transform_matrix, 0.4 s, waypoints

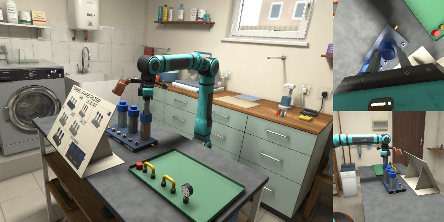R 492 404 1040, 0 0 -100, -2 100 0, 46. Base. Camera 528 1410 1378, -13 -94 -31, -99 11 7
matrix: -1.000 -0.016 0.000 0.492 -0.016 1.000 0.000 0.404 0.000 0.000 -1.000 1.040; gripper: 0.046
base: 0.000 0.000 0.000

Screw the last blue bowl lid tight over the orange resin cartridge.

matrix: -0.502 -0.865 -0.001 0.492 -0.865 0.502 0.000 0.404 0.000 0.001 -1.000 1.040
